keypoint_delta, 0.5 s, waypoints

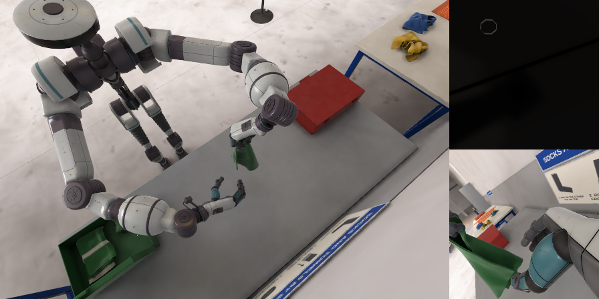R -40 903 265, 23 40 89, 97 0 -25, 59, tips 21 18 153, 30 97 155, 6 97 155. L 22 783 399, 4 100 1, 99 -4 10, 0, tips 19 -47 154, 30 -63 155, 6 -61 154. Base. Camera 1988, -6 90 42, 100 7 0

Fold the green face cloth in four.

R514511524506501498492501502t500506500i500496500m500498500 L500500500t506465485i499523490m501509496 B500500500
